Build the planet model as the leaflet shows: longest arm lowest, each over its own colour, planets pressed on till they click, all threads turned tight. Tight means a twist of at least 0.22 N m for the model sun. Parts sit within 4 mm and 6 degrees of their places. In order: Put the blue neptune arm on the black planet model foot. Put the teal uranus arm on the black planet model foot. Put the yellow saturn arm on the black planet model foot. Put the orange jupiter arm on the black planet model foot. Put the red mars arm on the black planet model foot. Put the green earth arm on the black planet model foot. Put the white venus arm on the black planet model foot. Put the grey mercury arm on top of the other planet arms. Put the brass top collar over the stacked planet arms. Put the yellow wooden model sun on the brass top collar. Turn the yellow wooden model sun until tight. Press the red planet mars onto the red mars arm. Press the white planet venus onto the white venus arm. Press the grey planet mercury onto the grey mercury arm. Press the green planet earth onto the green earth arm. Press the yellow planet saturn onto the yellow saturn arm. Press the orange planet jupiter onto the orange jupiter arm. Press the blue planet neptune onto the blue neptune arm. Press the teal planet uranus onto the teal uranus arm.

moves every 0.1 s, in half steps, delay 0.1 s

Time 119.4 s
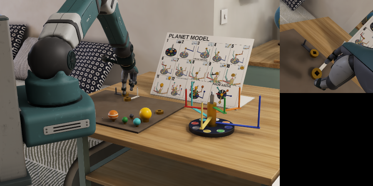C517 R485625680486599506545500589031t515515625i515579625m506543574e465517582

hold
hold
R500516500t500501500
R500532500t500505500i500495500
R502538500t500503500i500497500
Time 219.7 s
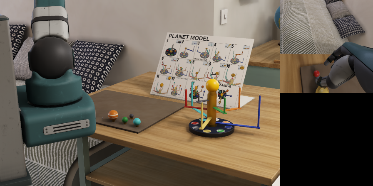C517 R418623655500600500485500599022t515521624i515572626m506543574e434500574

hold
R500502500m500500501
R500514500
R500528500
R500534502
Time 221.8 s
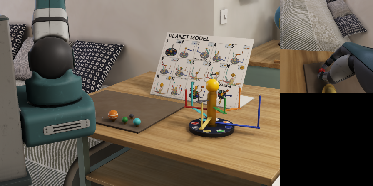C517 R418630656500600500485500599005t515532625i516559626m506543575e433505578

Rt501510497
R500492500m500500497
R500478500i501492497m500500497
R502468498m500500497
R509464495500502500500m500500497
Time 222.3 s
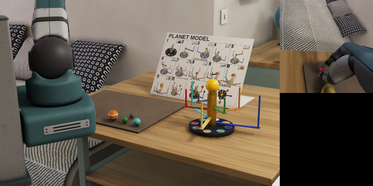C517 R418628656500600500485500599004t515533624i517558625m506544570e434503576

R521468490500504500500
R536470485500506500500m500500497
R548474481500508500500
R554478477500510500500m500500497
R561480474498512500500
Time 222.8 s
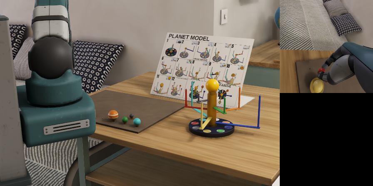C517 R425620653500600501489499599004t515533624i517558625m506544566e437497572

R571482471498514500500m500500497
R584482466500516500500
R594480461500520500500
R603476458500522500500m500501499
R607476456498522500500
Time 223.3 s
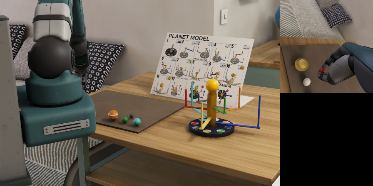C517 R444615644500600501503499600004t515533624i517558625m506544563e445490565

R607478454498522500500
R609478454498524500500
R609476456500524500500
R609476456500524498500
R609478454500524498500
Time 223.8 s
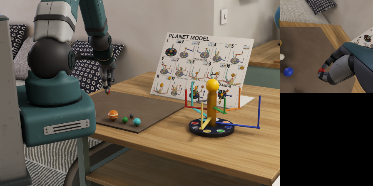C517 R473608632500600501527500596004t515533624i516558625m507545562e457483553

R611478455498526500500
R611476455498526500500
R611476455498526500500
R611476455500526498500
R611476453500524498500
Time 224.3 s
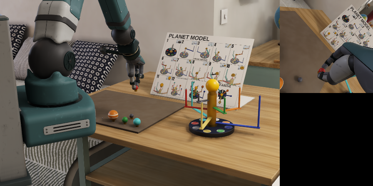C517 R498603622499600500546500589004t515533624i516558625m507545562e463480547

R609476452500524498500
R609476454498524500500
R609476454498524500500
R605478456500522500500t502509498
R590482461500518498500
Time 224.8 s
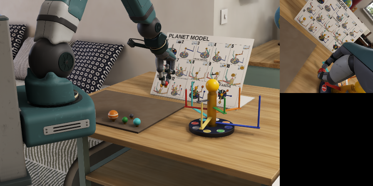C517 R525597610499600500565500576004t515533624i516558625m507545562e471479540

R567488468500514498500
R542494480
R521498490500504500500
hold
hold
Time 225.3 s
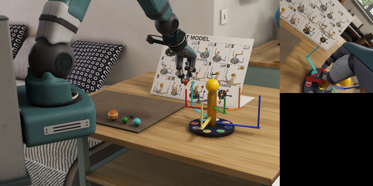C517 R540594604500600500573500568004t516533624i516558625m507545562e475480538

hold
hold
R500500498
hold
R500500498
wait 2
R500506500
R500514500
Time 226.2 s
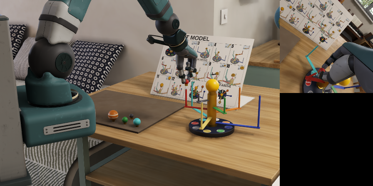C517 R540594603500600500573500568004t516533624i516558625m507545562e475480538

R500516500
R500512500
hold
hold
R500500500
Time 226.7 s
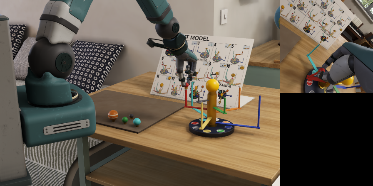C517 R540597604500600500573500568004t516533624i516558625m507545562e476481539

hold
Rt501512496i501489497m500500501
Rt502521492i503480492m500500502
Rt503529487i505472487m500500501
R500508500t503529487i505471486
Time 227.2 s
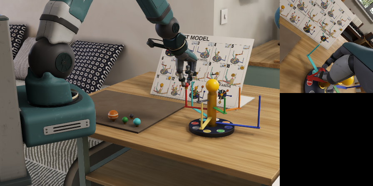C517 R540597604500600500573500568003t517534624i516558625m507545564e476481539

R500516500t503529487i505471485m500500499
R500520500
R500526500
hold
R500524498
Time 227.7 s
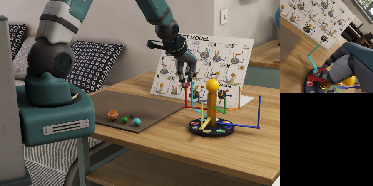C517 R540598604501600501573499568002t517534624i516558625m507545563e477482540

hold
hold
hold
R500514498
R500506498
R500498498
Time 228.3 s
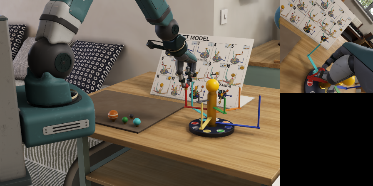C517 R540598604500600500573500568002t517534624i516557625m507545563e477482540

R500492498
R500492498
hold
hold
Rt501520491i504479490
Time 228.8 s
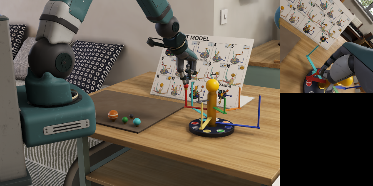C517 R540596604500600500573499568000t517542622i517551623m507545563e476481539

Rt501515494i503483492
Rt500507497i501491496m500500502
R500506498t499492501i499509501m500499507
Rt499481502i498521502
Rt499480502i498521502m500499509
Rt499483502
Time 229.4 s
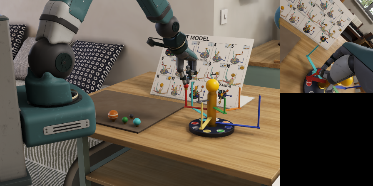C517 R540597604500600500573500568007t516532623i516563625m507544569e476481539

Rt500493501m500499503
Rm500500502
hold
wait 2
R500498500
hold
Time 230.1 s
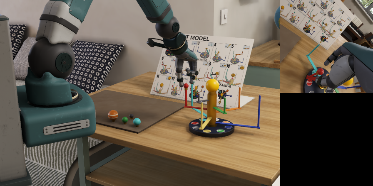C517 R540597604500600500573500568023t515521625i515573625m507543575e476481539

R500496500
R498494500
R490484503500498500500
R477476506500494500500
R458488514500490500500
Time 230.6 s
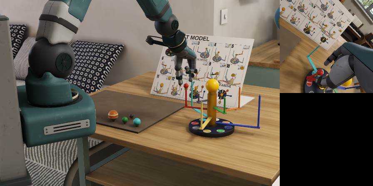C517 R538594604500600500572500569023t515521625i515573625m507543575e475480538

R440510522500488500500
R421526530500484500500
R406530535500480500500
R398530536500478500500
R396530538500476500500
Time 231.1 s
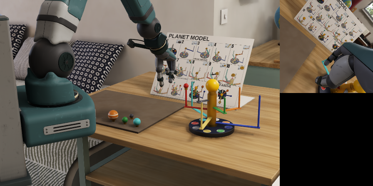C517 R517599612501600500560500580023t515521625i515573625m507543575e468479541

R394532540500476500500
R394532540500476502500
R394530540500476502500
R394530540500476500500
R394532538502476500500
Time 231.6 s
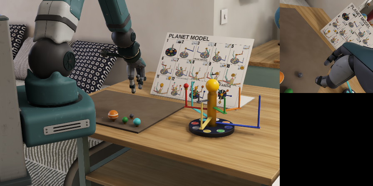C517 R491607621501600500540500592023t515521625i515573625m507543575e462481549

R392530538502474500500
R392530540500474502500
R392530540500476502500
R392532540500476502500
R394530538502476500500
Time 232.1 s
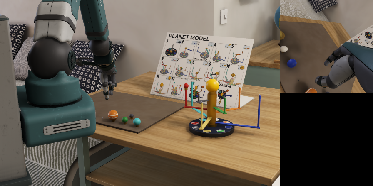C517 R466614630500600500521500598023t515521625i515573625m507543575e456485557

R394528538502476500500
R400528534500478502500
R417524528500484502500
R440516520502488502500
R467508511
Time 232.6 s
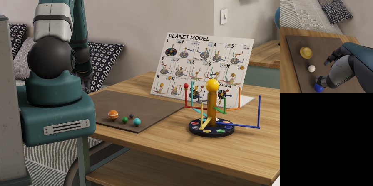C517 R443622639500600500502500600023t515521625i515573625m507543575e446491566

R486502503
hold
hold
hold
hold
R500516502
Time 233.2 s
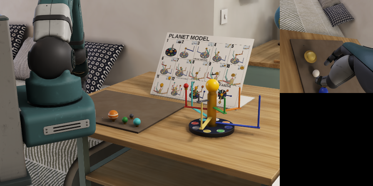C517 R440622639500600500500500600023t515521625i515573625m507543575e444492568

R500532504500498500500
R500540504
R500536504
R500522500500500500500
hold
